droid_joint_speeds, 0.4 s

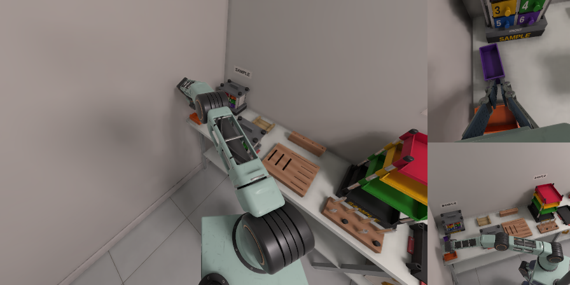R joints -19 73 4 40 -35 58 -105, 773 145 15, 34 -33 -88, -64 -77 4, 11. Torso joints 339. Base. Camera -4 131 647, 63 -3 -78, -6 -100 0

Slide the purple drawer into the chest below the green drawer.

[-0.07, -0.62, -0.08, 1.02, -0.06, -0.30, 0.34, 1.00, 0.000, 0.000, 0.000, 0.000]
